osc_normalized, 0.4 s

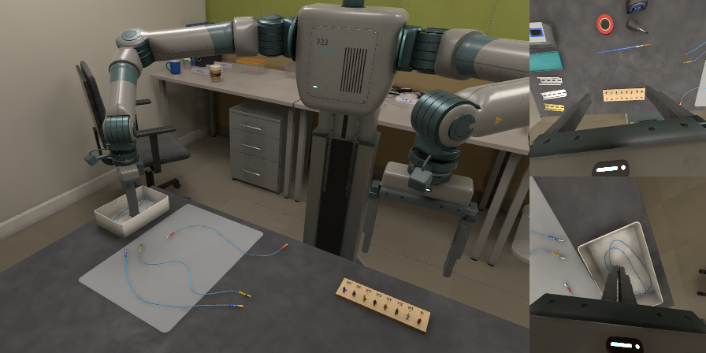R 544 -465 28, 0 0 -100, -62 -79 0, 4. L 640 279 222, 0 0 -100, 0 -100 0, 128. Camera 1211 253 659, -80 -36 -49, -42 91 2

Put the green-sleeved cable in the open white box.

[0.000, -0.002, -0.002, 0.000, 0.000, 0.000, 0.70, 0.000, 0.000, 0.000, 0.000, 0.000, 0.000, -1.00]
